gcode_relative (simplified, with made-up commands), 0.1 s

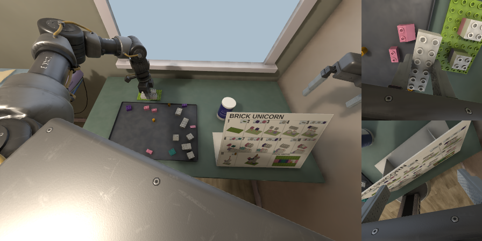R 543 -287 387, 0 0 -100, 0 -100 0, 110. L 546 421 92, 0 -1 -100, 95 32 -1, 30. Head 23 58. Camera 113 27 694, 48 20 -85, 39 -92 0

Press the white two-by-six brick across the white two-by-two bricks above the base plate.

T1 G91 G1 X0.0 Y-0.1 Z0.0
T2 G91 G1 X16.2 Y13.3 Z-2.5 A-0.1 B-0.1 C0.4 S24.7
